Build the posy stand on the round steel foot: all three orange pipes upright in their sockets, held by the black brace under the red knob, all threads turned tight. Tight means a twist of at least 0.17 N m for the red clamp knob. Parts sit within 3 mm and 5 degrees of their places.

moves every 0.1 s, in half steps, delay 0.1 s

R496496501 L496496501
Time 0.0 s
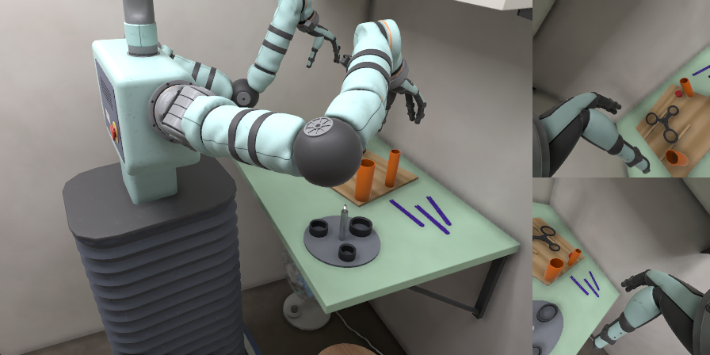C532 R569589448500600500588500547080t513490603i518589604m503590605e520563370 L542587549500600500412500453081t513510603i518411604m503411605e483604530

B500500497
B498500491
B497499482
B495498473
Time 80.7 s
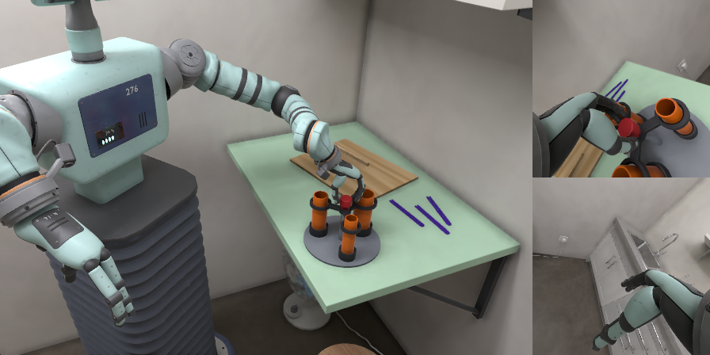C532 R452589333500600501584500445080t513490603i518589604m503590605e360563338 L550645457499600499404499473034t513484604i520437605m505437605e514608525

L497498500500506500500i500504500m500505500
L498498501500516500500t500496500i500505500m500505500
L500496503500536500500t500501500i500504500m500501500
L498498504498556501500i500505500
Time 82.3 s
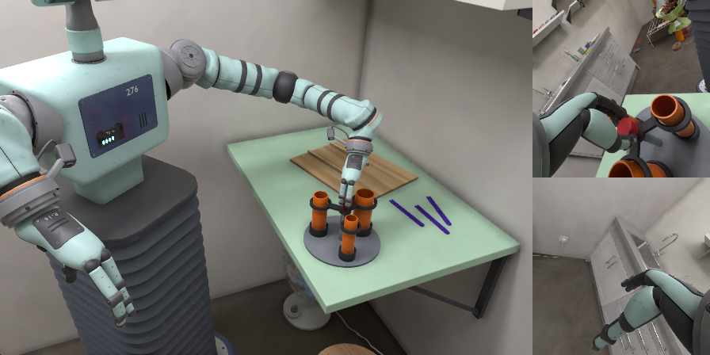C532 R452589333500600500584500445080t513490603i518589604m503590605e360563338 L549645457499600499545502589024t513479604i520442605m505442606e515601532

L498498501499598498500
L497498500499598498500
L497496500500598497500
L498496501500592497500
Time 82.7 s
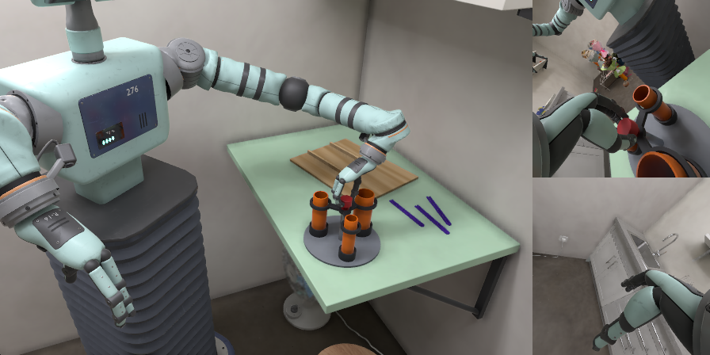C532 R452589333500600500584500445080t513490603i518589604m503590605e360563338 L549645457499600498590502543024t513480604i520443605m505443605e519599516

L498496501502556499500
L498496501502518499500
L497496502502504499500
hold
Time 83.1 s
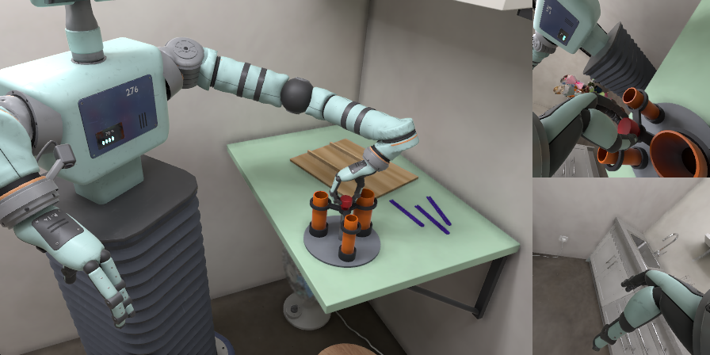C532 R452589333500600501584500445080t513490603i518589604m503590605e360563338 L549645457499600498600502509024t514480604i520443605m505443605e520595505

hold
L498496501502498499500t499492498i499504499m500505498
L498498501500496500500t500497500i500501500m500502500
L498498501500492500500t500501500i500499500m500499500
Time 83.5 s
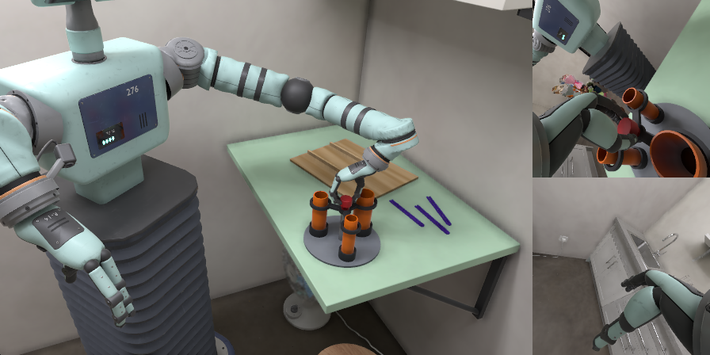C532 R452589333500600501584500445080t513490603i518589604m503590605e360563338 L549645457499600499599501510025t514480604i520442605m506443606e520595505

L498496501500484500500t500501500i500499500m500499500
L500498503500464500500t500502500i500498500m500498500
L498498504501444502500t500502500i500497500m500498500
L498498504501424502500t500504500i500496500m500496500
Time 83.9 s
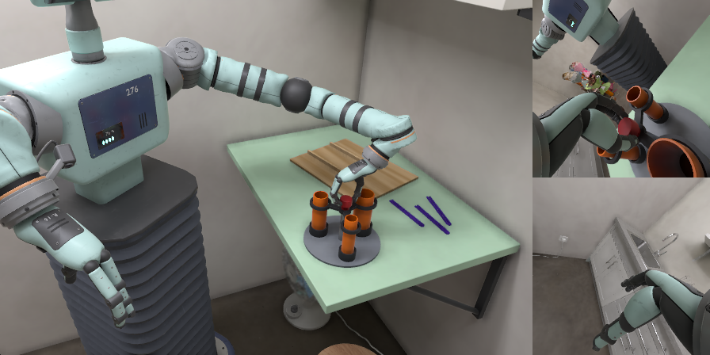C532 R452589333500600501584500445080t513490603i518589604m503590605e360563338 L550645457499600499595501530029t514482605i520440605m506441606e520596508

L498498504500410500500t500503500i500498500
L498496504500404500500
L498496501498402501500t499500500
L498498501498402501500i500499500
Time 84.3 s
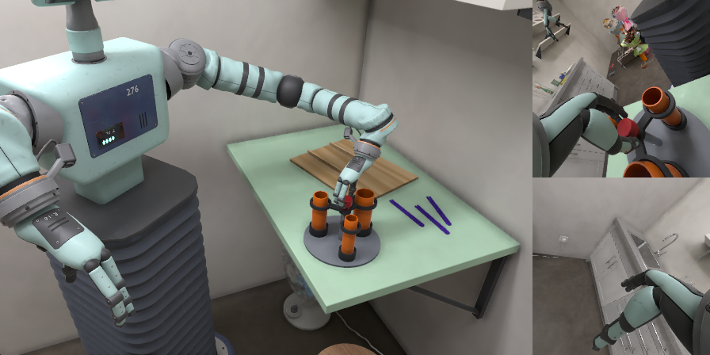C532 R452589333500600501584500445080t513490603i518589604m503590605e360563338 L549645457499600500547501588035t514485605i520438605m506437606e515601531

L498498501498402501500
L498498501500402500500
L498498501501402502500
L496498501498404501500e489490526
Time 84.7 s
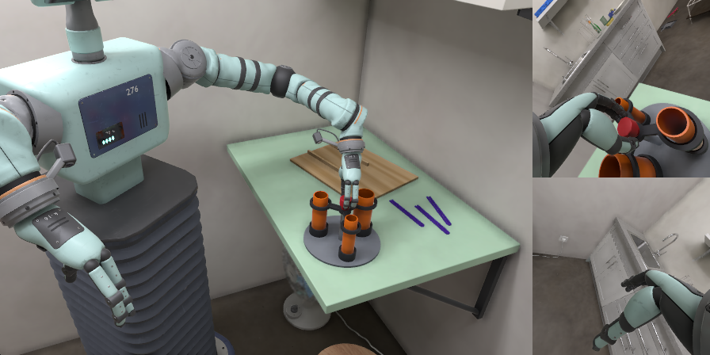C532 R452589333500600501584500445080t513490603i518589604m503590605e360563338 L550645457499600500474500596035t513484605i520437605m506437606e511597544

L496498501498404501500
L498496501500404500500
L500496500500402500500
L500496500501400502500
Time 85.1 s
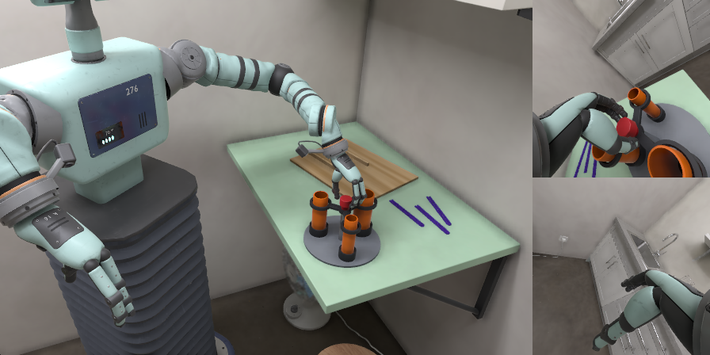C532 R452589333500600501584500445080t513490603i518589604m503590605e360563338 L549645457498600499416499554035t513484605i520437605m506437606e511600543

L501496502503402500500
L501496502503402500500
L498498501503408500500
L498498501504444499500
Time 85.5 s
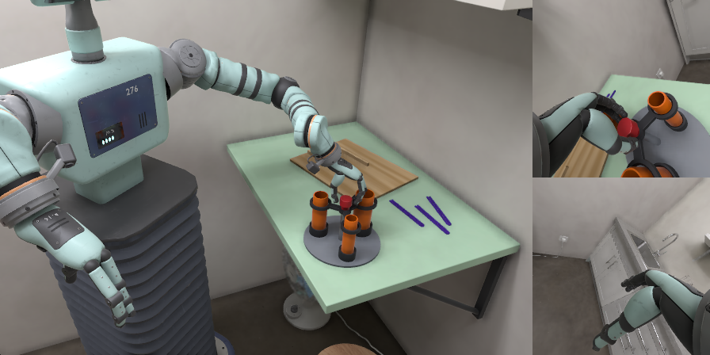C532 R452589333500600501584500445080t513490603i518589604m503590605e360563338 L549645457498600498401498484035t513484605i520437605m506437606e514605529

hold
hold
L498496504500500500500
hold
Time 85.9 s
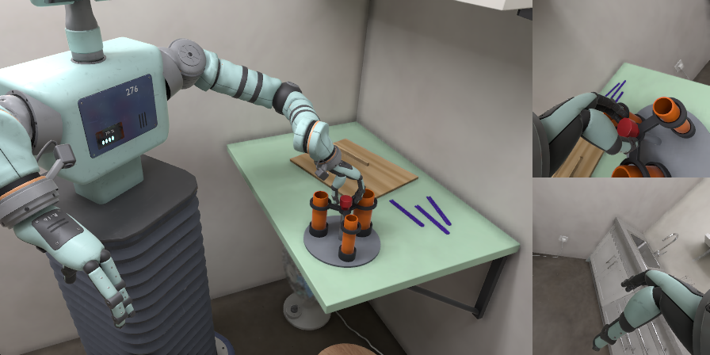C532 R452589333500600501584500445080t513490603i518589604m503590605e360563338 L549645457499600499403499476035t513484605i520437605m506437606e515606526

Lt500497500i500502500m500504499
Lt500494500i500505500m500506499
L500498500500502500500
L500498503500508500500t500495500i500505500m500505500
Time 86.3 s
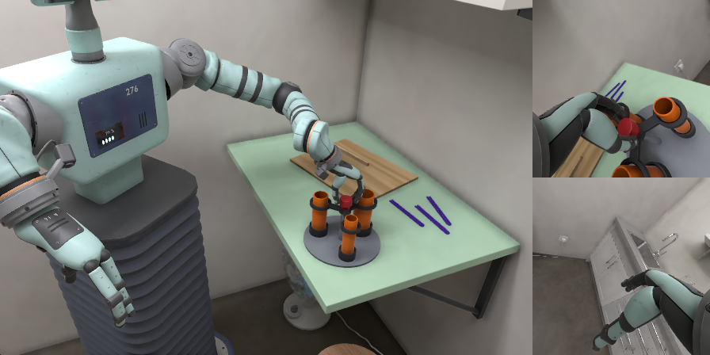C532 R452589333500600501584500445080t513490603i518589604m503590605e360563338 L549645457499600499403499477027t513481605i520441605m506441605e515606526

L500498503500516500500t500500499i500505500m500499500
L500498503500534500500m500499500
L498498501499556498500t500494499i499501500m500502499
L498498504497576500500t500489498i499502499m500505499
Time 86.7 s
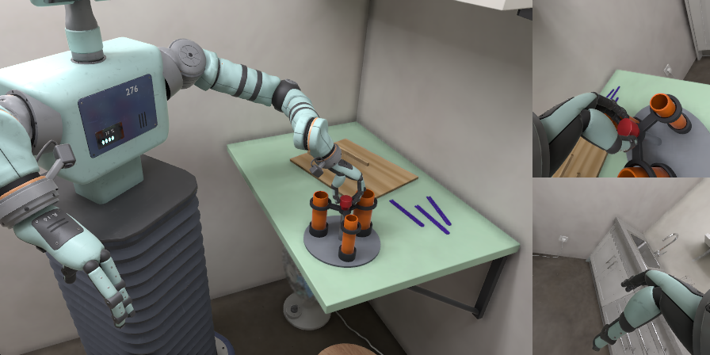C532 R452589333500600501584500445080t513490603i518589604m503590605e360563338 L550645457499600499400499503027t513481604i521443606m506441605e513604532

L498498504497590500500t501485497i499504498m500507498
L500498503499596498500i499506498
L500498503499598498500
L500498503497596500500t500488497
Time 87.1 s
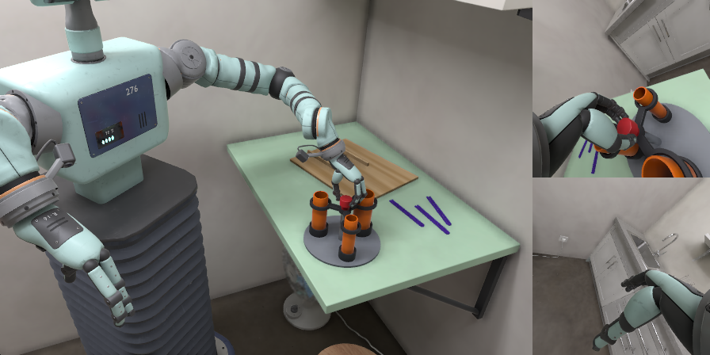C532 R452589333500600501584500445080t513490603i518589604m503590605e360563338 L549645457499600500426499568024t513479604i520442605m506442605e510598544

L500498503497596500500
L500498503497596500500e506502488
L501498502497596500500
L500498500497596500500
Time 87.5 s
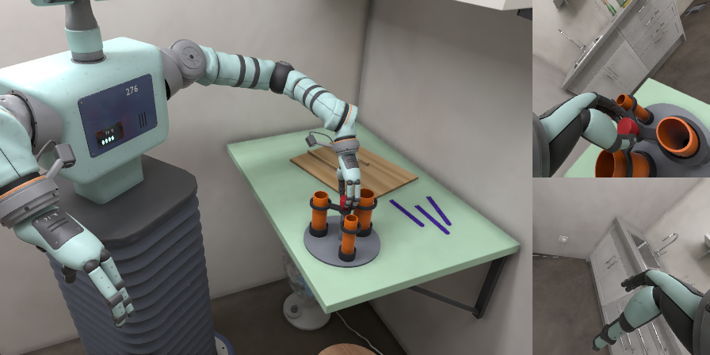C532 R452589333500600501584500445080t513490603i518589604m503590605e360563338 L549645457499600499490500600024t513479604i520442605m506442605e512598543

L498498501498598501500
L498498501498598501500
L498496501499598498500
L497496500499598498500
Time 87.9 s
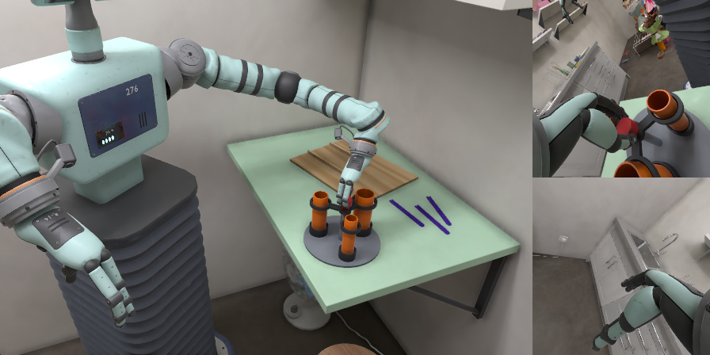C532 R452589333500600501584500445080t513490603i518589604m503590605e360563338 L550645457499600499560502580024t513478604i520442605m506442605e517599528

L497498500500598500500
L497496500500598500500
L498496501499592498500
L498496501500556497500
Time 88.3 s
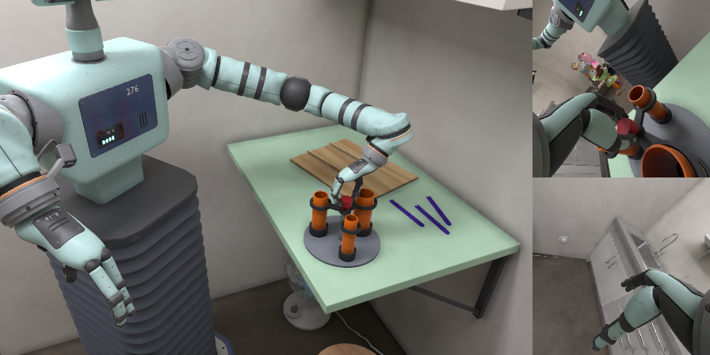C532 R452589333500600501584500445080t513490603i518589604m503590605e360563338 L550645457498600498598502521024t513479604i520442605m506442605e520596508

L497496500502520499500
hold
hold
hold
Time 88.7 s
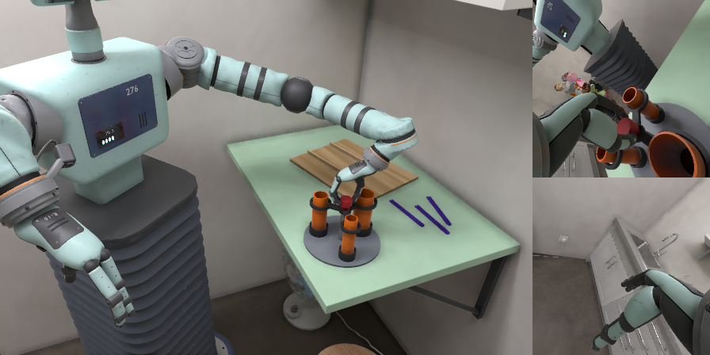C532 R452589333500600500584500445080t513490603i518589604m503590605e360563338 L550645457499600499599501512024t513479604i520442605m506442605e520595505

hold
hold
L496496501
hold
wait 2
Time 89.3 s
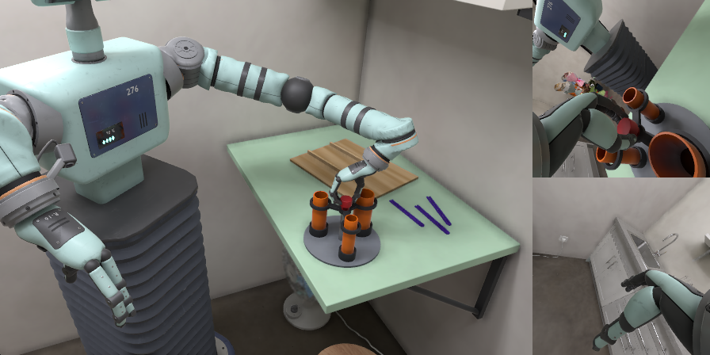C532 R452589333500600501584500445080t513490603i518589604m503590605e360563338 L550645457499600499599501512024t513479604i520442605m506442605e520595505

Lt499491498i500504499m499505498
L497496500500496500500t500497500i500501500m500502500
L497496500500492500500t500501500i500499500m500499500
L498496501500486500500t500501500i500498500m500498500
L498498501500466500500t500501500i500498500m500498500
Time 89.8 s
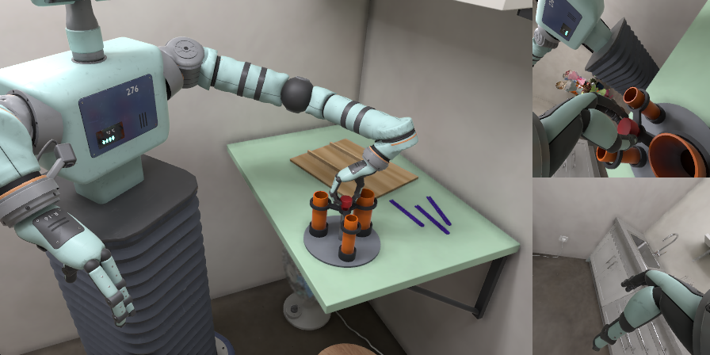C532 R452589333500600501584500445080t513490603i518589604m503590605e360563338 L549645457499600499599501517027t513481605i520441605m506441606e520595507

L497498502500444500500t500502500i500497500m500497500
L498498504501422502500t500503500m500497500
L498498504501406502500
L498498504500400500500m500498500
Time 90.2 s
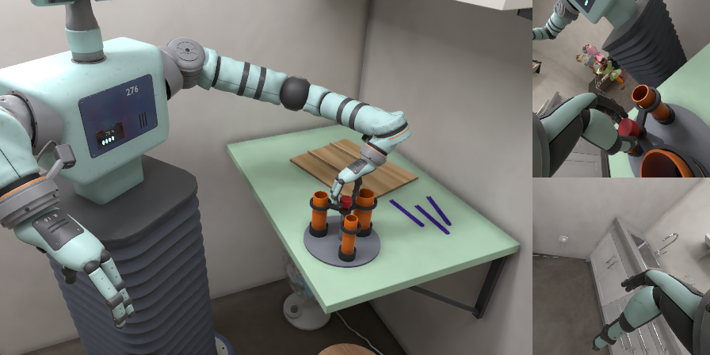C532 R452589333500600501584501445080t513490603i518589604m503590605e360563338 L549645457499600500579501561033t513483605i520439605m506438605e518599522

L498496504498398501500i500499500
L500496503498398501500
L498498501500398500500
L498498501500398500500
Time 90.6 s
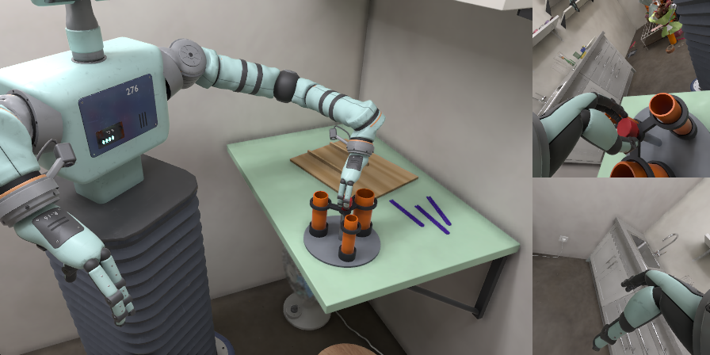C532 R452589333500600501584500445080t513490603i518589604m503590605e360563338 L549645457499600500514500599035t513484605i520438605m506437605e512598540

L498498501498398501500
L497498500498398501500
L497496500500400500500
L498496501500400500500
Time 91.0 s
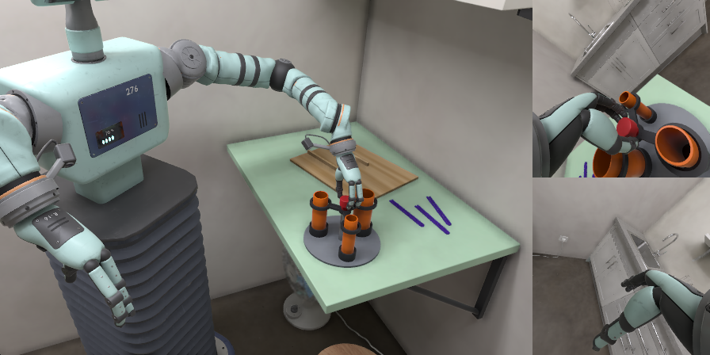C532 R452589333500600501584500445080t513490603i518589604m503590605e360563338 L549646457498600500441499581035t513484605i520437605m506437605e511596545

L500496500500398500500
L500496500501396502500
L500496500503404500500
L500496500503442498500
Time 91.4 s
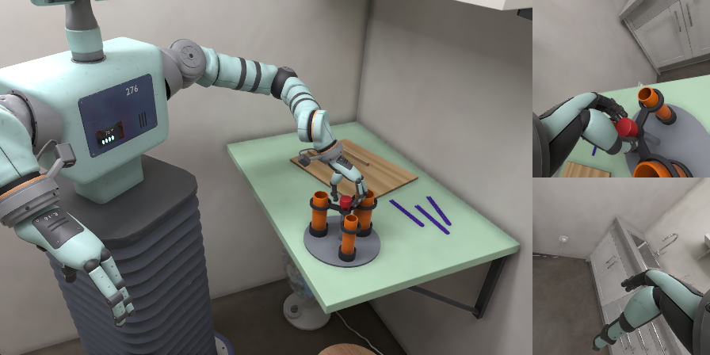C532 R452589333500600501584500445080t513490603i518589604m503590605e360563338 L549645457498600498401498517035t513484605i520437605m506437605e514601534

L498498501502480499500
hold
hold
L500496503
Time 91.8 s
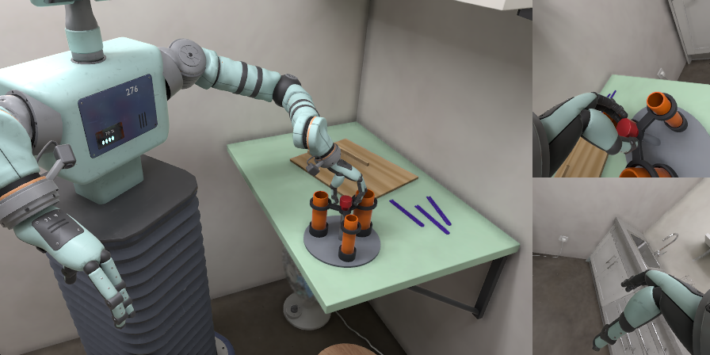C532 R452589333500600501584500445080t513490603i518589604m503590605e360563338 L549645457499600498400499500035t513484605i520437605m506437605e514602532

hold
L501498502
hold
hold
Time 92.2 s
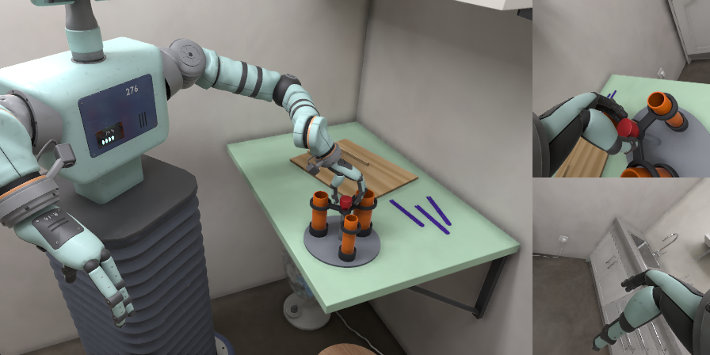C532 R452589333500600501584500445080t513490603i518589604m503590605e360563338 L550645457499600499400499500035t513484605i520437605m506437605e514602532

hold
L498496504t500494500i500504500m500506500
L498498504500502500500
L497498502500508500500i500505500
L497496502500516500500t499500500i500504500m500506500
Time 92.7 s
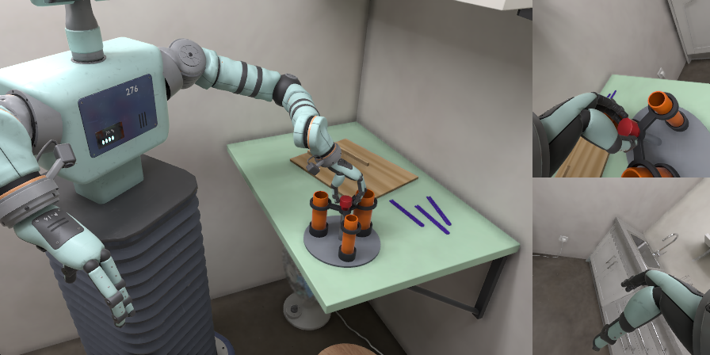C532 R452589333500600501584500445080t513490603i518589604m503590605e360563338 L549645457499600499400499502027t513481605i520441605m506441606e514602533

L500498503500534500500t500499499i499500500m500502499
L500498503499556498500t500494499i499502500m500503499
L497498502497580500500t501488497i499503499m499504498
L495498504498600501500t500486497i499505499m499506498
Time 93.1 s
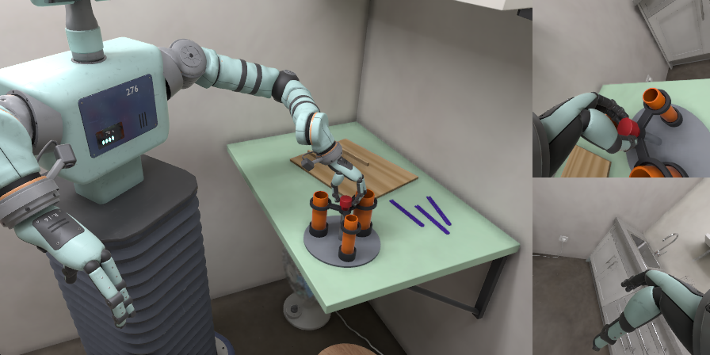C532 R452589333500600501584500445080t513490603i518589604m503590605e360563338 L549645457499600499406499534026t513480604i520441605m506442606e512599541

L497498502497608500500
L498498501497608500500i499507498m500508497
L500498503496606498500e504498495
L500498503496606498500
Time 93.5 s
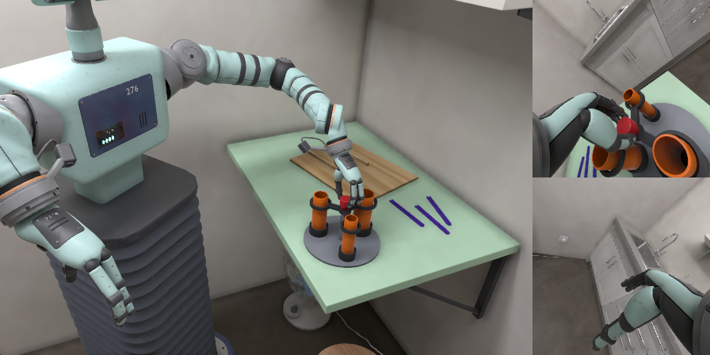C532 R452589333500600501584500445080t513490603i518589604m503590605e360563338 L549645457499600500460499592024t513478604i520441605m505442605e511594545

L498496501497608500500
L498496501498610501500
L498496501497610500500
L496496501499608498500
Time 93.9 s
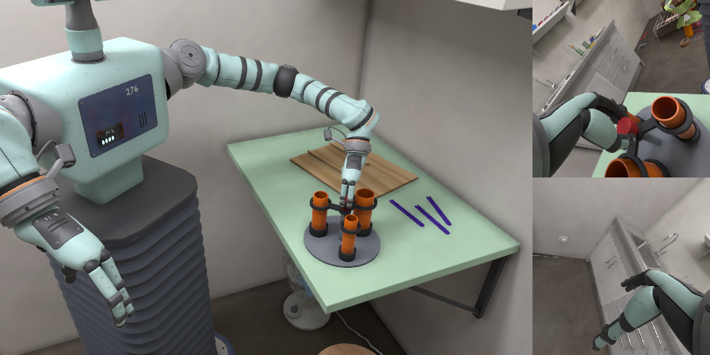C532 R452589333500600501584500445080t513490603i518589604m503590605e360563338 L550645457498600499540502592024t513478604i520441605m505442605e516598531

L496496501499606498500
L496496501499600498500
L497496502500562497500
L497496502502522499500
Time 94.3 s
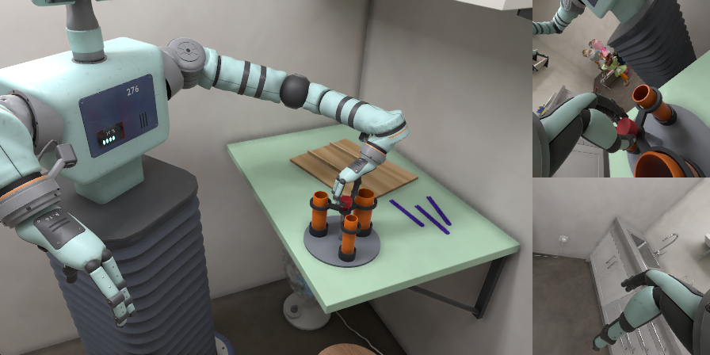C532 R452589333500600501584501445080t513490603i518589604m503590605e360563338 L550645457498600498592502539024t512479604i520442605m505442605e520596513

hold
hold
L497496502500498500500t501491498i500504499m500505498
L497496502500496500500t500497500i500501500m500502500
